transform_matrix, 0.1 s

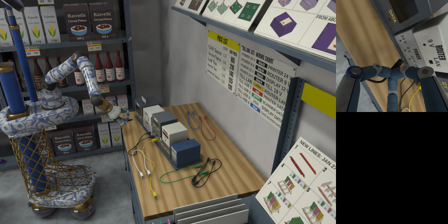R 468 -443 947, 68 1 -73, 38 -86 34, 0, tips 0 -9 134, 5 3 132, -8 6 134. Base. Camera 60 -1916 1790, 38 80 -46, 90 -44 -2
matrix: 0.627 0.375 0.683 0.468 0.507 -0.862 0.009 -0.443 0.592 0.341 -0.730 0.947; gripper: 0.000; thumb: 0.000 -0.009 0.134; index: 0.005 0.003 0.132; middle: -0.008 0.006 0.134
base: 0.000 0.000 0.000

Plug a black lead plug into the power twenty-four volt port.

matrix: 0.627 0.370 0.686 0.503 0.507 -0.862 0.001 -0.442 0.591 0.347 -0.728 0.916; thumb: 0.000 0.001 0.126; index: -0.007 -0.004 0.122; middle: 0.006 -0.004 0.121
